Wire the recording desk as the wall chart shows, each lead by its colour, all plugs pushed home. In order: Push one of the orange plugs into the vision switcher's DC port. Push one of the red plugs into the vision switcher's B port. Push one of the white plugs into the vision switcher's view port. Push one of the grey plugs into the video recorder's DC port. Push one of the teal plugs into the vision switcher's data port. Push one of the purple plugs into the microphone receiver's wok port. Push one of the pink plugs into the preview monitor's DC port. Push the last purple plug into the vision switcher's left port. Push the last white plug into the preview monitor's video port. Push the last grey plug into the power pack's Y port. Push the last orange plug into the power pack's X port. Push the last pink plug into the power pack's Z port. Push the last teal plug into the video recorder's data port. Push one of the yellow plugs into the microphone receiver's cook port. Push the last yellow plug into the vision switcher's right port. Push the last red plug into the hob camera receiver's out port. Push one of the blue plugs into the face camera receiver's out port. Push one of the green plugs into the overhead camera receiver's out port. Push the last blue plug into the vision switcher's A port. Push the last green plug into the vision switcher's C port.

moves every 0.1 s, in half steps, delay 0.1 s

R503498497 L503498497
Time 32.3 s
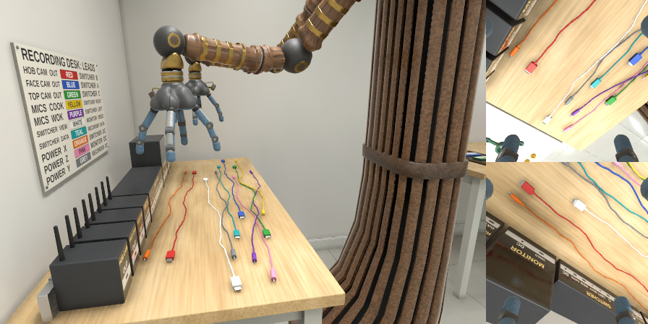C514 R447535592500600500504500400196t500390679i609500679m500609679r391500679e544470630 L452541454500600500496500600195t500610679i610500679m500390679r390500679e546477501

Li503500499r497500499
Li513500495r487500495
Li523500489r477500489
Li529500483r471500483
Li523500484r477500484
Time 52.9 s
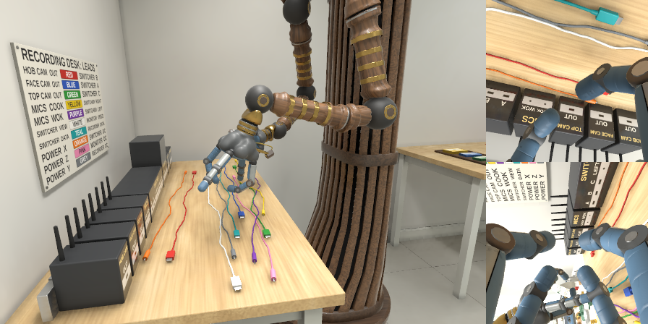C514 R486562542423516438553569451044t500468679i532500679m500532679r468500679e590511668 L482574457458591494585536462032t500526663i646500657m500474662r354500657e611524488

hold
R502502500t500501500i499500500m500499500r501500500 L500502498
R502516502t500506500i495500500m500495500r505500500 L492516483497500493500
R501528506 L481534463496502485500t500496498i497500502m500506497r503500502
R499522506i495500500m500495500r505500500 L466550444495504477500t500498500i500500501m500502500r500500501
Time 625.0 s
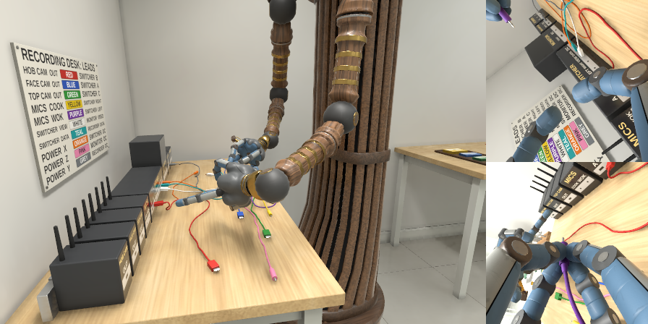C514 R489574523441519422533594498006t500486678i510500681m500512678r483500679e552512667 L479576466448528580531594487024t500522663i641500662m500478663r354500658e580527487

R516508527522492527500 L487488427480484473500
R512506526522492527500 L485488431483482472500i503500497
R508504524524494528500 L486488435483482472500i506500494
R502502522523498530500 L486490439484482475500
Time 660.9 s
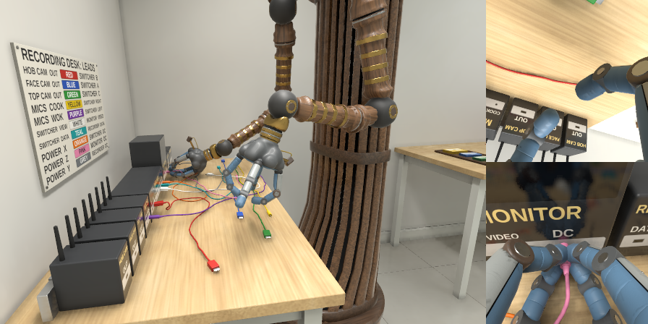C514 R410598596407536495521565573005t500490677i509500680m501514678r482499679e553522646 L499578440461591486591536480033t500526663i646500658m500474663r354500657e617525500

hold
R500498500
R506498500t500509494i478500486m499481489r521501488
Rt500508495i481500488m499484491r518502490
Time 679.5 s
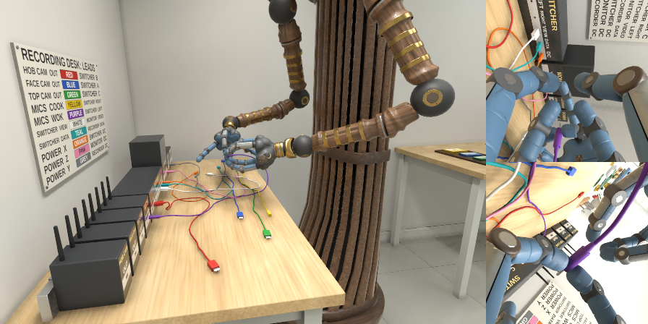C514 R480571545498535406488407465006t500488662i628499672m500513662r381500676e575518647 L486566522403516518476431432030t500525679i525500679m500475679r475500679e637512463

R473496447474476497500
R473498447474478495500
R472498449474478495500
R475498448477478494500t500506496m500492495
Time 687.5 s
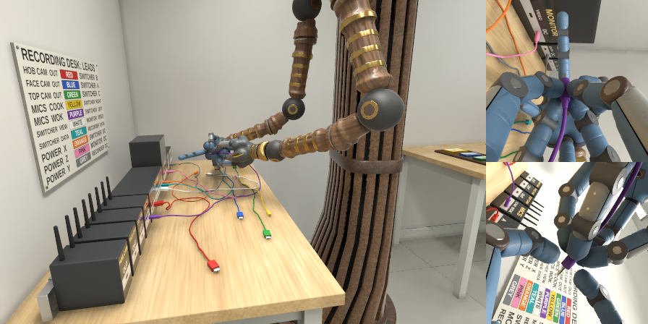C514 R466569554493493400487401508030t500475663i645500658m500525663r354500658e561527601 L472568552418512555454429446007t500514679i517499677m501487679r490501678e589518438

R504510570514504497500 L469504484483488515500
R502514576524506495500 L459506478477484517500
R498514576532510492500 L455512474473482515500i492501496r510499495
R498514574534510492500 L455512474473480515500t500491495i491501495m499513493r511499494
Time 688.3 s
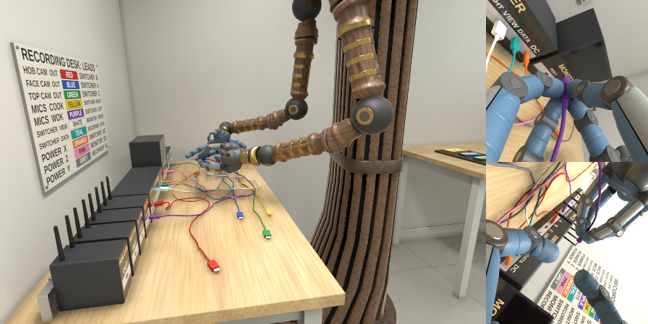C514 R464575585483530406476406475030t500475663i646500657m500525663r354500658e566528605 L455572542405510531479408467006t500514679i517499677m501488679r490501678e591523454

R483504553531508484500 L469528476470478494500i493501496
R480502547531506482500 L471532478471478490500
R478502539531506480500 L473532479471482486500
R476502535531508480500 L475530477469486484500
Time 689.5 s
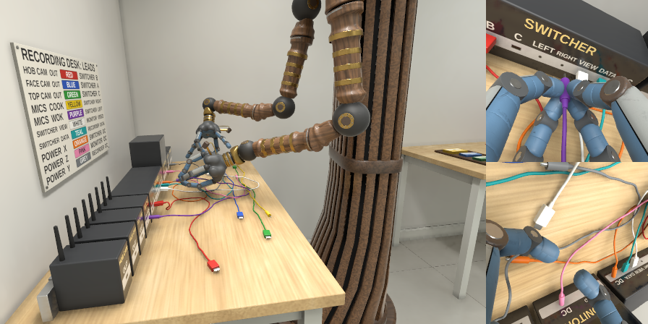C514 R452583610496587451440459432031t500475663i646500657m500525663r354500658e549525600 L438588524408537492462414534006t500513679i517499677m501488679r490501678e583527472

R494530496538494496500 L492504468466510492500
R496530492538492498500 L492506468466510492500
R496530492536490500500 L487512473470508492500
R495530490534486502500 L475520477480506495500
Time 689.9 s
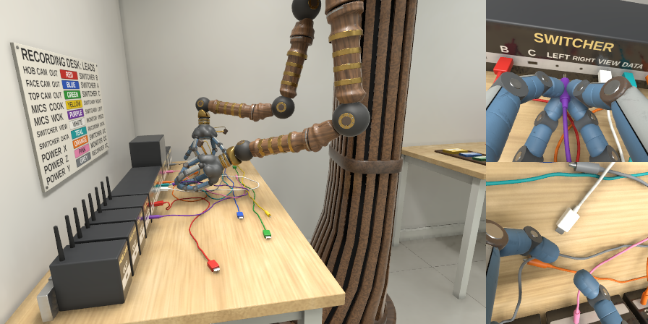C514 R450590611501597476441482421031t500475663i646500657m500525663r354500658e549525597 L436590517410541488460429558006t500513679i517499677m501488678r490501677e583527472

R498526492528486504500 L469526486490502497500
R498516492522490505500 L474522493t500491494i491501495m499512493r510499494
R500508496514494503500 L486512497t500492496i493501497m499510495r508499496
L496504498
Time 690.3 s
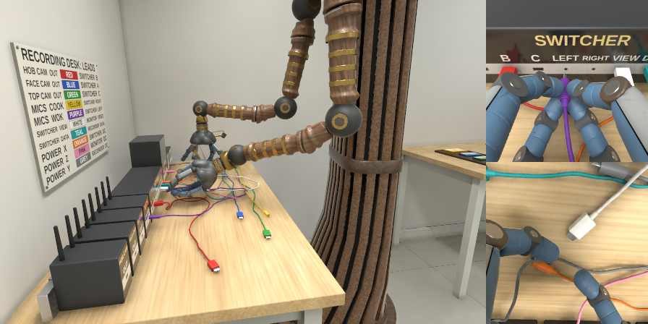C514 R448596610500600499450499414031t500475663i646500657m500525663r354500658e552526596 L430595514410542486460436566006t500513679i517499677m501488678r490501678e577528475

hold
R502498498 Lt500492495
hold
hold
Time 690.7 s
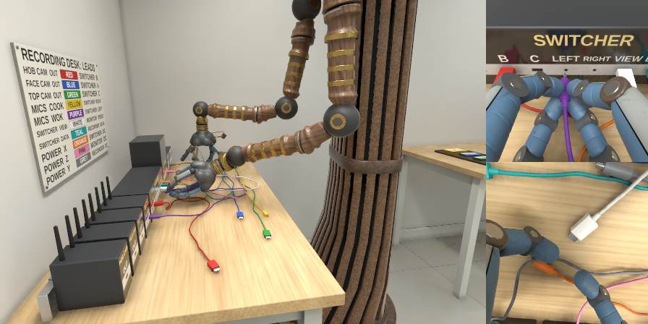C514 R448596610500600500450500413031t500475663i646500657m500525663r354500658e552526596 L430596514411542486460436566007t500514679i518499677m501487679r490500678e577528475

hold
R504498500
hold
hold
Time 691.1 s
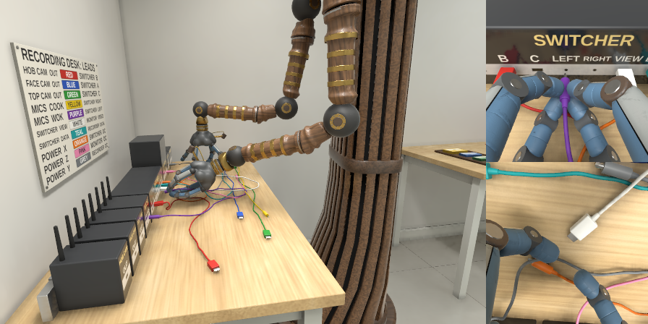C514 R449596610500600500450500413031t500475663i646500657m500525663r354500658e552526596 L429596514411543486460436566007t500514679i518499677m501487679r490501678e577528475

hold
L496504498500500504500
L492508498498502508500
L490512499499502510500
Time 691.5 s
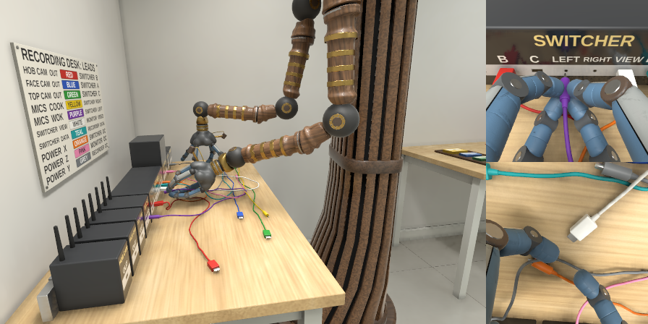C514 R449596610500600500450500413031t500475663i646500657m500525663r354500658e552526596 L429596514410541486461435566007t500514679i518499677m501488679r490501678e576528475

L492510500499500510500
L496504500
L500500500500500502500
hold
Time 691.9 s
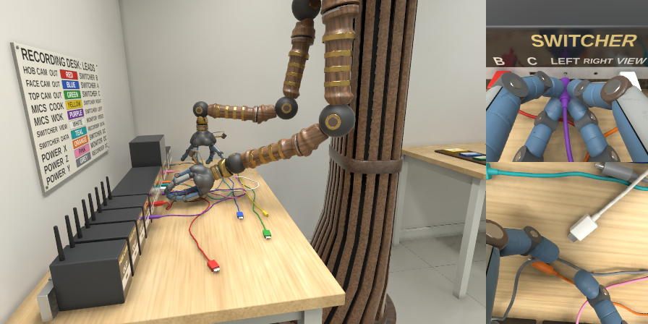C514 R449596610500600500450500413031t500475663i646500657m500525663r354500658e552526596 L427598513408536486465434566007t500514679i517499677m501488679r490501678e574528477

hold
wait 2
L500500500
L500502500
L498506500
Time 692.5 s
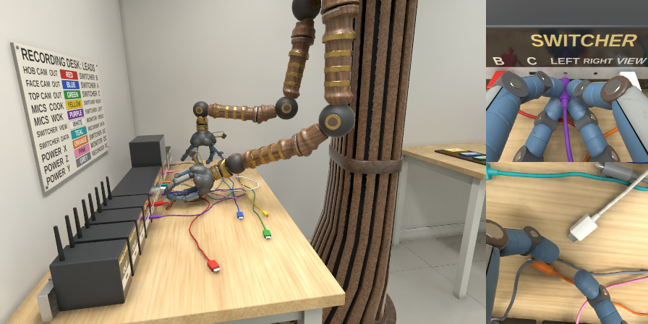C514 R449596610500600500450500413031t500475663i646500657m500525663r354500658e552526596 L427598514408536486465434566007t500514679i517499677m501488679r490501678e574528477

L496506498
L494502498
L496500498500500498500
L498500500502500496500
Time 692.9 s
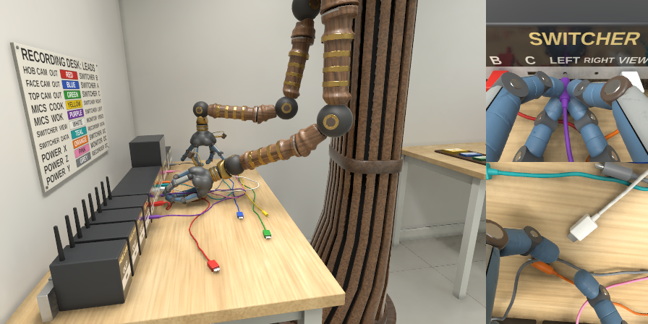C514 R449596610500600500450500413031t500475663i646500657m500525663r354500658e552526596 L425600513408536486465434566007t500514679i517499677m501488679r490501678e572528477

L500500500502500494500
L500498500502500494500
L500500500t500492496i492500496r509499495
L500500498500500498500
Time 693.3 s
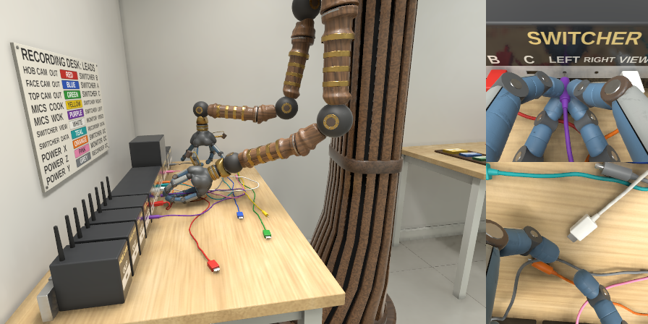C514 R449596610500600500450500413031t500475663i646500657m500525663r354500658e552526596 L425600514409539487462435566007t500514679i517499677m501487679r490500678e572528477

hold
hold
Lt500491495i490501495m499513493r511500493
Lt500488493i486501492m499517490r515500490
L496500498t500484490i481501488m499522485r521500486
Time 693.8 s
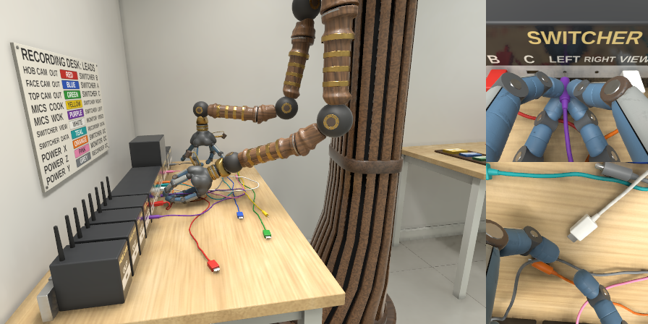C514 R449596610500600500450500413031t500475663i646500657m500525663r354500658e552526596 L425600513409540487462435566007t500514679i517499677m501487679r490500678e572528477

L492500498i481501488m500523485r521500486
L490500497r521500486
L486500495
L488502497
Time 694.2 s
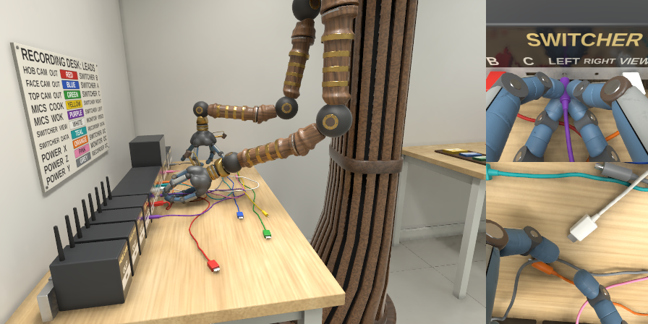C514 R449596610500600500450500413031t500475663i646500657m500525663r354500658e552526596 L424600513409540487462435566005t500513678i516499676m500488678r490500678e571528478

L488502497
L486500495
L486500495
L486500495
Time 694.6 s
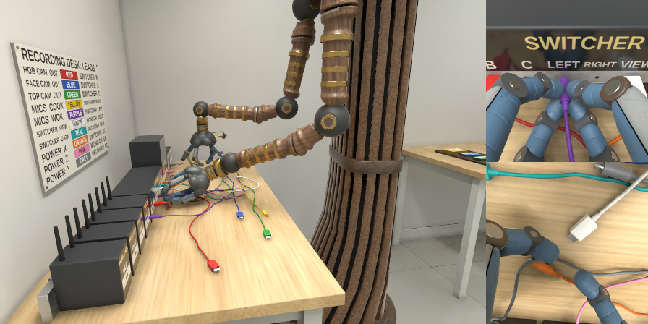C514 R449596610500600500450500413031t500475663i646500657m500525663r354500658e552526596 L423600513409540487462435566005t500513678i516498676m500488678r490500678e570528478

hold
hold
L496498494t500483490i480503488m501525483r524501483
L504496494t500482489i479503487m501526482r525501482
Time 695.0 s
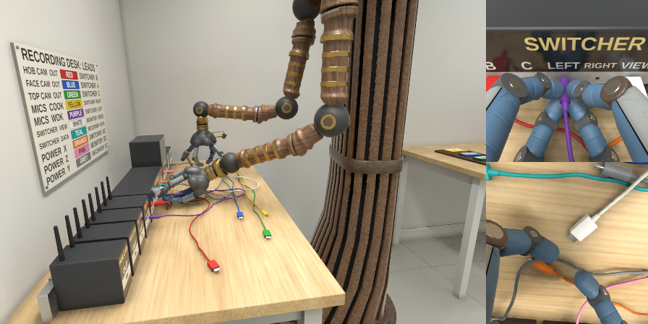C514 R449596610500600500450500413031t500475663i646500657m500525663r354500658e552526596 L423600513409540487462435566005t500513678i516498676m500488678r490500678e570528479

Lm501527482
hold
L498498496
L492498496
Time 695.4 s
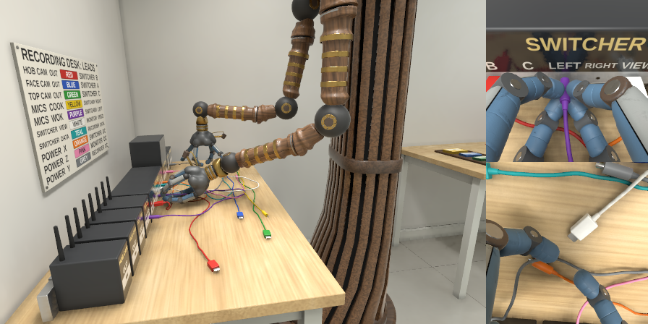C514 R448596610500600500450500413031t500475663i646500657m500525663r354500658e552526596 L423600513409540487462435566005t500513678i516499676m500488678r491500677e571528478

L486498495
L482498493
L482498493
L482498493i478502487m500527482r525500483
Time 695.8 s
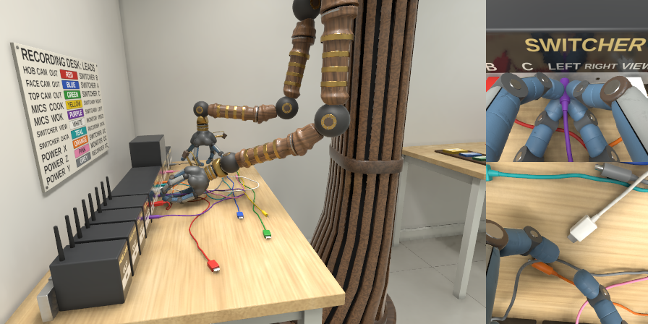C514 R449596610500600500450500413031t500475663i646500657m500525663r354500658e552526596 L422600513409540487462435566005t500512678i516498676m500488678r491500677e570528479

hold
hold
hold
R508512494 L498498498t500484490i481502489m500525484r522500485
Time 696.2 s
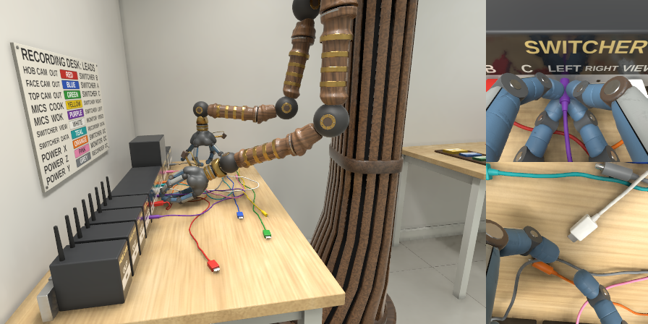C514 R449596610500600500450500413031t500475663i646500657m500525663r354500658e552526596 L422600513409540487462435566005t500512678i516498676m500488678r491499677e570528479

R515528489 L506498500t500487492i485502491m500520487r518501488
R519540489 L506500500t500489493i487502493m500518489r515500490
R521544489500502500500 Lt500492496i491501496m500512493r511500494
R516538493 L504498500t500497499i497500499m500504498r504500498
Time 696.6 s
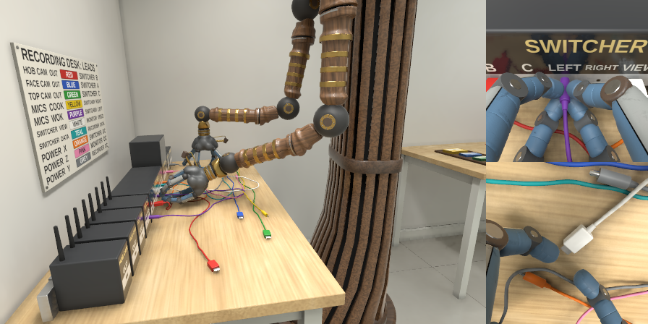C514 R451603608500600500450500413031t500475663i646500657m500525663r354500657e554526597 L422600513409540487462435566006t500513678i517498676m500488679r490500678e570528478

R508530496 L502498500t500500499i500499500m500499500r500499500
R502522498 Lt500501499i501500499r499500499
R502516500r501499501 Lt500501499i501500499m500499499r499500499
R502508500 Lt500502500i502500499m500499499r498500499
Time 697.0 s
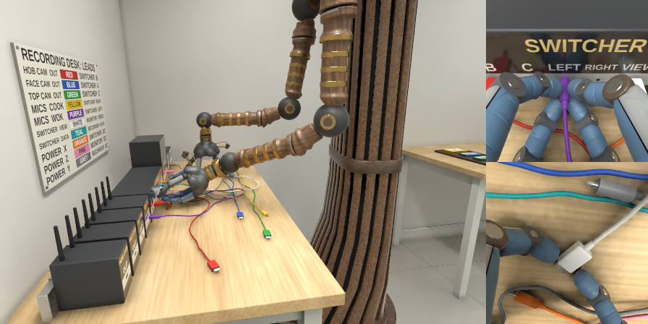C514 R453610607500600500449500414030t500475663i646500657m500525663r353500657e555526597 L422600513409540487462435566010t500515678i519498677m500485679r488500678e570528479

Ri500501500m500501500 Lt500506500i506501500m500493499r493500500
Rt500502500m500498500r501500500 Lt500507501i509501502m500491500r490500501
Rt500505500m500495500 Li507502502m500493500
Li503501502
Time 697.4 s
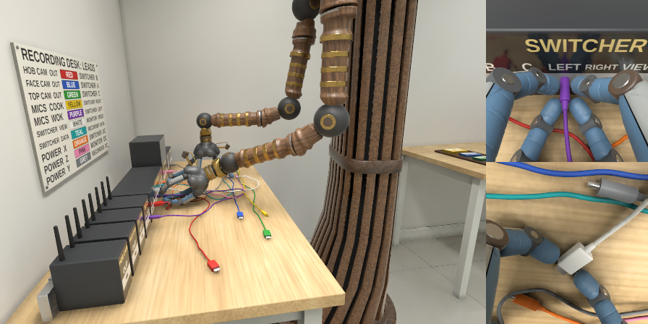C514 R453610607500600500449500414028t500476662i646500657m500524662r355499658e555526597 L422600513409540487462435566023t500521679i525499677m500479678r481500678e570528479

Rt500504501m500496501 Lt500501500i499501501
R502502500t500504501m500496501 Li497500501
Rt500499501m500496501 Li496500500
Rt500501499i499500501m500497498r500501501
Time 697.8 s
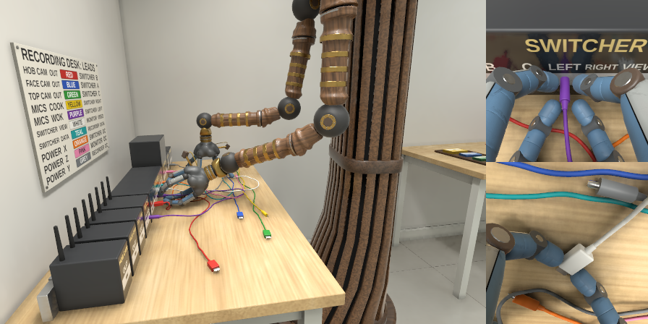C514 R453610607500600500449500414018t500481663i646500657m500519663r354499657e555526597 L422600513409540487462435566026t500523679i525500679m500477678r478500679e570528479

Rt500504497i496500504m500494496r502501503
Ri492500506m500494496r508500506
Ri492500506r507500506 L504496500
Rt500504498i492500506r508500506 L508494500
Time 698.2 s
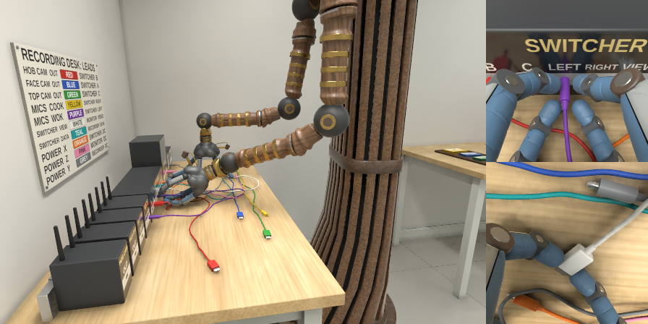C514 R453610607500600500449500414017t500482662i642500660m500518662r358500661e555526597 L422600513409540487462435566026t500523679i523500679m500477678r478500679e570528479

Ri492500506r508500506 L514492501
L518488503
Ri492500506r508500506 L522484503
R502502500 L524482505
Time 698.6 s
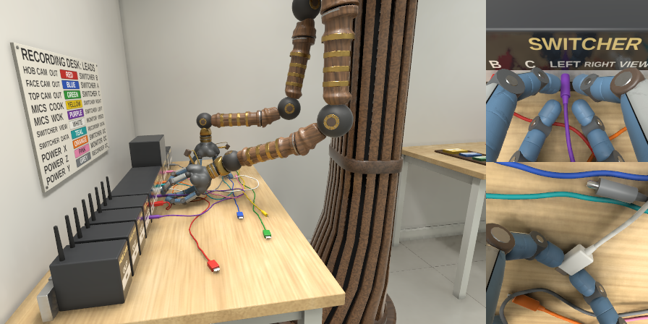C514 R453610607500600500449500414017t500482662i640500662m500518662r361500663e555526597 L425598513409540487462435566026t500523679i523500679m500477678r478500679e572528477

R502496500 L518490503
R502490500 L506496500500500500500
R502484500i492500505r508500505 L500498500
R502478500i492499505r508500505
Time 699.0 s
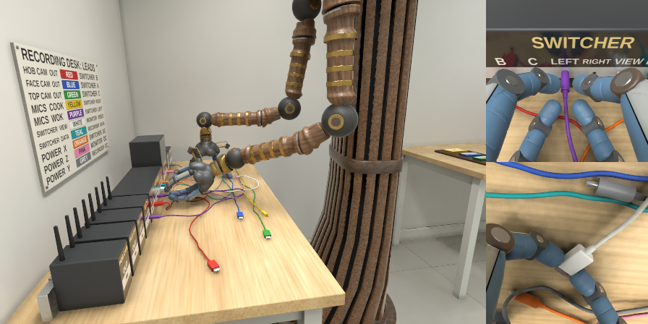C514 R452609607500600500449500414017t500482662i635501666m500518662r366500667e556526597 L428596514410540487461435566026t500523679i523500679m500477678r478500679e575528476

R502472500i492499505r508500505
R502468500i492500505r508500505
R502466498i492500504r509500505
R502468498i492500504r508500504
